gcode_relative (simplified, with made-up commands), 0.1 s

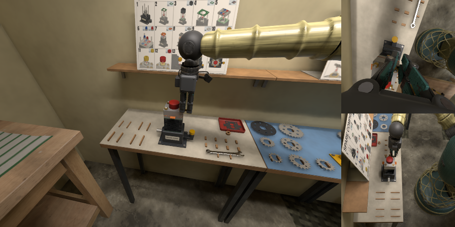R 601 -55 219, 1 1 -100, -98 19 -1, 12. Camera 138 1 509, 82 2 -57, 2 -100 0

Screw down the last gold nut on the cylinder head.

G91 G1 X-4.4 Y2.3 Z-0.1 A0.4 B0.4 C-10.9 S0.4
